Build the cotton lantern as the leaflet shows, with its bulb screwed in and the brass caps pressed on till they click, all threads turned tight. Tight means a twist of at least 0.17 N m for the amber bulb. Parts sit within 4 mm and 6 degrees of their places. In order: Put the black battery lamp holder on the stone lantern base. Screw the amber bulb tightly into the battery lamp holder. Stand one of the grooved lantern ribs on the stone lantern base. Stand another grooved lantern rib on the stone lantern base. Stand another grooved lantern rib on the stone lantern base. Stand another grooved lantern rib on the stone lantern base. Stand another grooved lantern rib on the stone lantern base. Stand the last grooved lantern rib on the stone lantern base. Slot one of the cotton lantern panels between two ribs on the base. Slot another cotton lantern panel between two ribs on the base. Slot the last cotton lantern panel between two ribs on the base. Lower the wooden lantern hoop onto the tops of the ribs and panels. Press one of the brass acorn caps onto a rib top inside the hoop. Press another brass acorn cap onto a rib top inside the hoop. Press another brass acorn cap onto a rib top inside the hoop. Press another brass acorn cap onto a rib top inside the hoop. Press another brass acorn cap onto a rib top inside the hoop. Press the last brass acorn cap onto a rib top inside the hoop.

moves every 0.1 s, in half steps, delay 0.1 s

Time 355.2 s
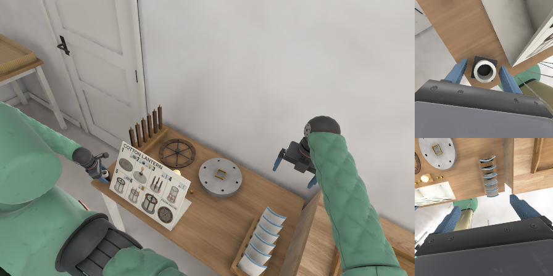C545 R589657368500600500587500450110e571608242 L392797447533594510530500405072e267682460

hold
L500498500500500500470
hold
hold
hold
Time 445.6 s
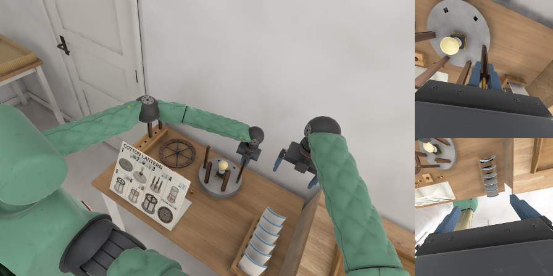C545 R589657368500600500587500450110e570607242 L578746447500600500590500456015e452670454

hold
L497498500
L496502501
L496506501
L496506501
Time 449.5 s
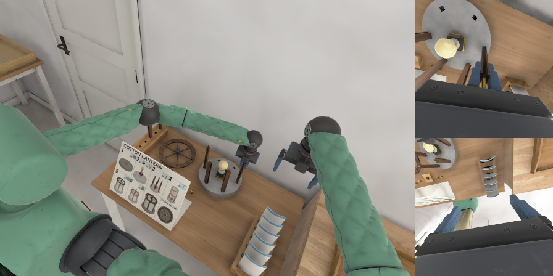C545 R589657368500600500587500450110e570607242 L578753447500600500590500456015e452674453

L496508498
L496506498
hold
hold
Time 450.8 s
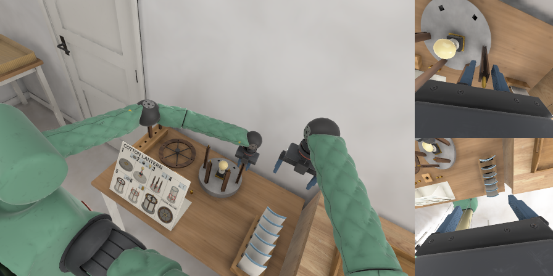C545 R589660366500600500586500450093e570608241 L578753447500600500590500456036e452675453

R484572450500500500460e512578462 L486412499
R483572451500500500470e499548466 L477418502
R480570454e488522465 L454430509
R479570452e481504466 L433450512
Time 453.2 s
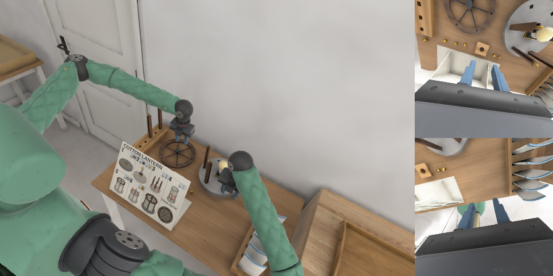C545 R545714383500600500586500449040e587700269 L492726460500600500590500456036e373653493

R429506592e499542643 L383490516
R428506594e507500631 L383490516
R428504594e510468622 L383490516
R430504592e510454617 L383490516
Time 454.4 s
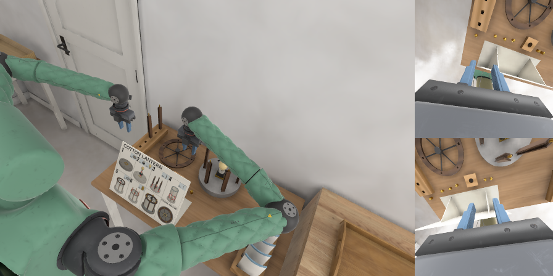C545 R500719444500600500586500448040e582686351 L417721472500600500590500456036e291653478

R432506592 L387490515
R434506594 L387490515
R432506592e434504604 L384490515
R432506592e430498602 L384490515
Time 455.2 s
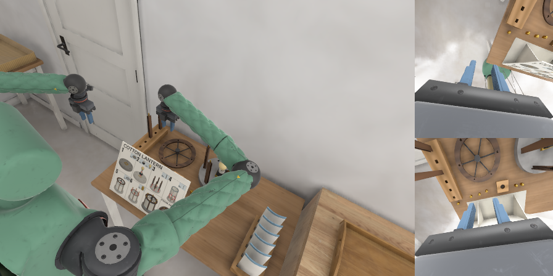C545 R472722483500600500586500448040e556687391 L370719479500600500590499456036e249661444

R434506594501502501500 L446522505
R432506592e408494580 L473526503
R434504594e402488579 L492516500
R434506594e396488576
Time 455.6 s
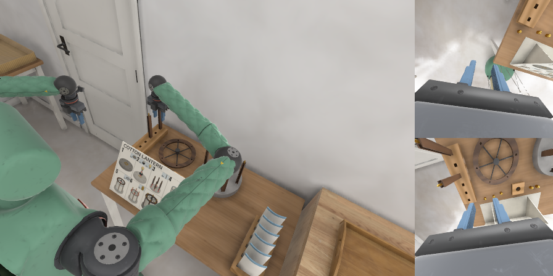C545 R459724501500600499585500448040e543687403 L363724480500600500590500456036e244662437

R434510591e393494569
R437516583e390496566
R446530572
R461542553
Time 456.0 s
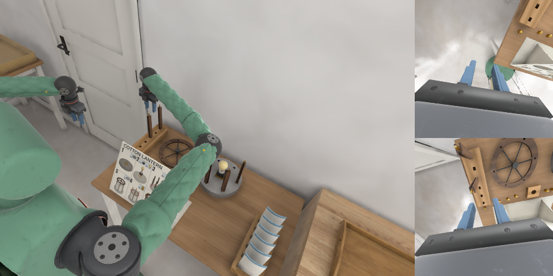C545 R445727519500600499585500448040e523684416 L362724480500600500590500456036e244662437

R481546527
R497538508
R503520497
R502502496501500499500
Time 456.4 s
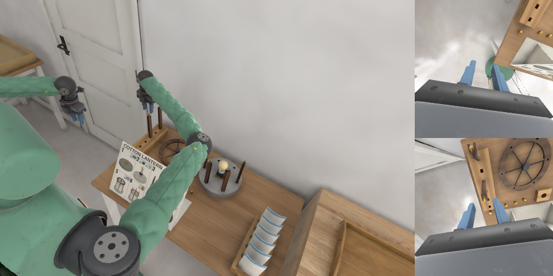C545 R442737525500600500585500448040e514688420 L363724480500600500590500456036e244662437

hold
hold
hold
hold
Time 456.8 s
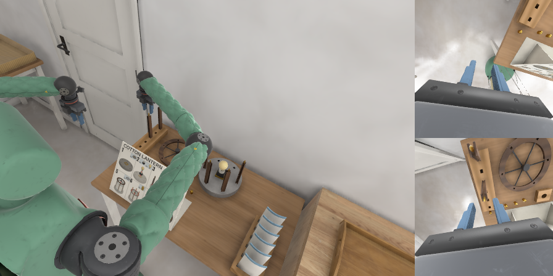C545 R441737525501600500585500448040e514688420 L362724480500600500590500456036e244662437

R503494495 L504498496
L506498495
R503494495
hold
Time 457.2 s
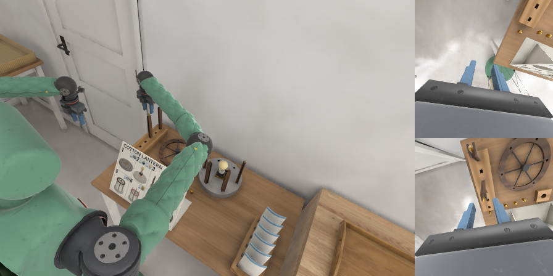C545 R442736525500600500585500448040e514688420 L363724480500600500590500456036e245662438

hold
hold
R500526497 L502496496
R501556499
R502576496e474536504
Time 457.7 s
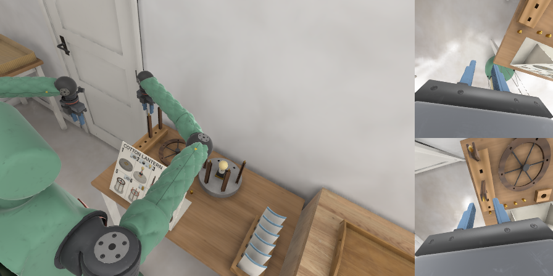C545 R442740525501600500585500448040e514691420 L363724480500600500590500456036e245662438

R500570497
R502556496
R502540496
R502520496
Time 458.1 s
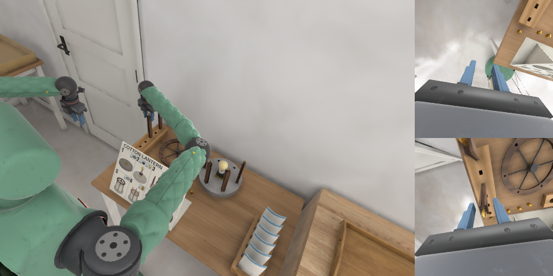C545 R442753525500600500585500448040e513696419 L363724480500600500590500456036e245662438

hold
hold
R500496497500500500460
hold
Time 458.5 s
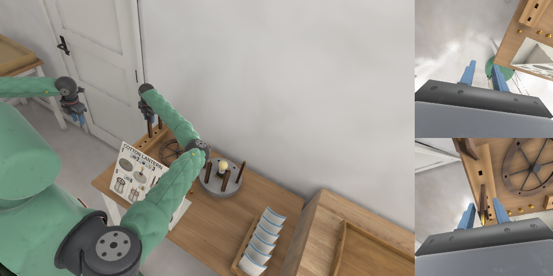C545 R442755525501600500585500448040e512697418 L363724480500600500590500456036e245662438

hold
hold
hold
hold
R500474497
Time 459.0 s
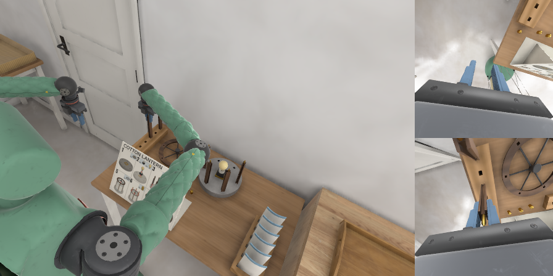C545 R442755525501600500585500448015e512697418 L363724480500600500590500456036e245662438

R500450497
R502436496500502500500
R509440492500504500500e497472508
R535450485500510500500e517476498
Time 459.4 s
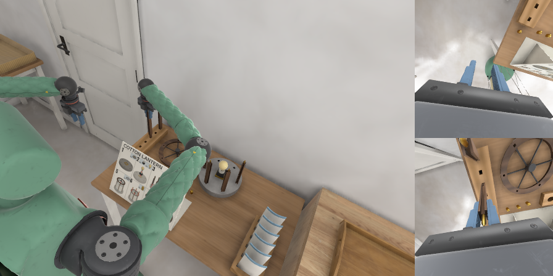C545 R442745525500600500584500446015e514692419 L363724480500600500590500456036e245662438

R564460475500516500500
R587472465500520503500
R596480460500524503500
R604486458500526500500e566502460
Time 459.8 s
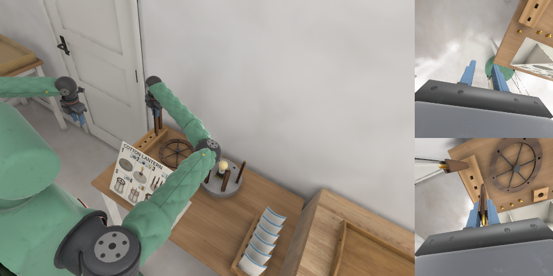C545 R456740520500600500578500437015e524691415 L363724480500600500590500456036e245662438

R603488459499524499500
R603488459499524499500
R600492459500524500500
R603494459500526500500e555504454
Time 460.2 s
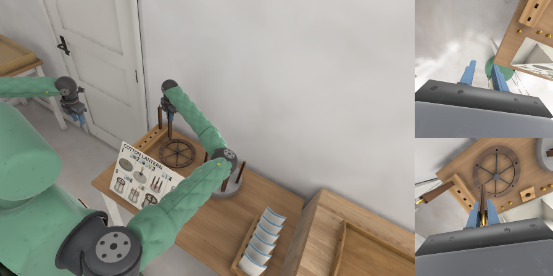C545 R477738512500600500565500424015e540691404 L363724480500600500590500456036e244662437

R603494459500526500500e552500453
R604494461500524500500e548502455
R607496458500524500500e548502452
R604496458500526500500
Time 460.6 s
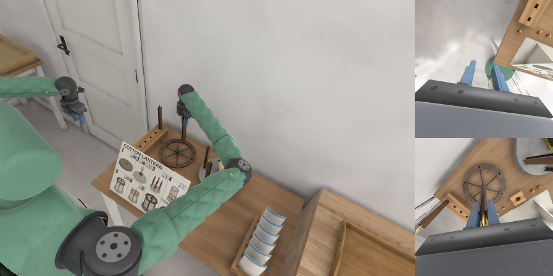C545 R498737504500600500551500414015e553692392 L363724480500600500590500456036e244662437

R604496458500526500500
R603498459500524500500
R603498459500524500500
R604498458500526500500e535498452
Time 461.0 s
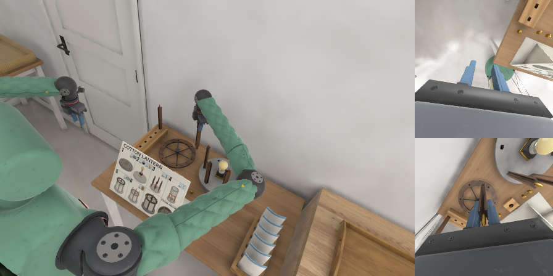C545 R522737495500600500532500405015e567693376 L363724480500600500590500456036e244662437

R604500458500526500500e534494454
R600504459500524500500
R597508462500522500500
R586516467500520500500
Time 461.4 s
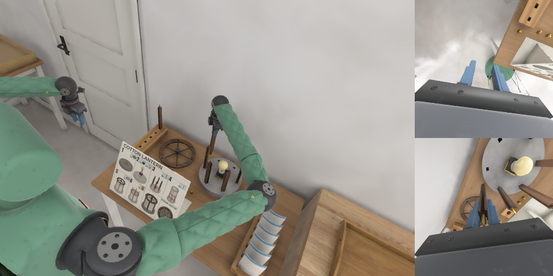C545 R541738489500600500517500401015e573692367 L363724480500600500590500456036e244662437

R567522473500518500500
R538528482
R516528491499506499500
R502518496
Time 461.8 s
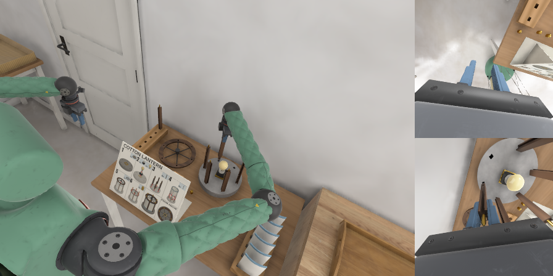C545 R553744484500600500507500400015e577694359 L363724480500600500590500456036e244662437

hold
R500498497
hold
hold
hold
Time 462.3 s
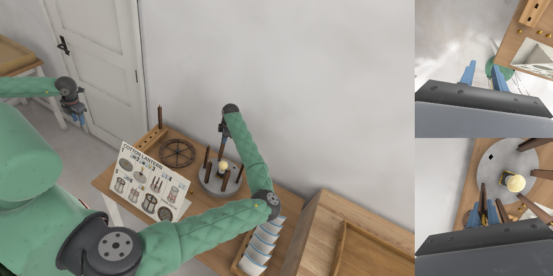C545 R553746484500600499506499400015e576695359 L363724480500600500590500456036e244662437

R501498499
R501502501
R500506503
R500508500e492502512
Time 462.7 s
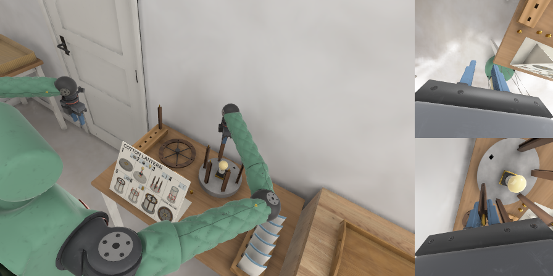C545 R553747485500600499506499400015e576696360 L363724480500600500590500456036e244662437

R500508497e492502512
R502508496e492504509
R500510497501500501500
R500510497
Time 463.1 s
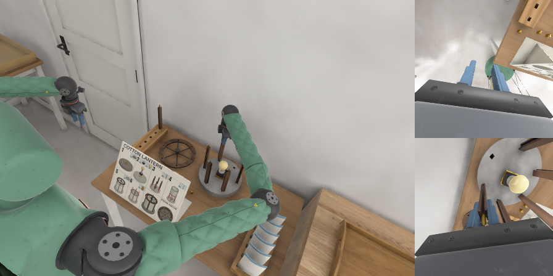C545 R553749485500600500506500400015e576696360 L363724480500600500590500456036e244662437

R500508497
R500508497
R500508497
R500508497
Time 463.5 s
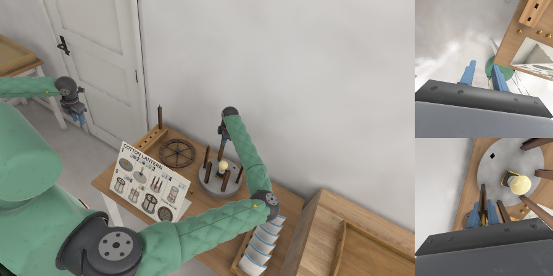C545 R553751485500600500506500400015e576697360 L363724480500600500590500456036e244662437

R500508497
R500508497
R500508497
R500508497
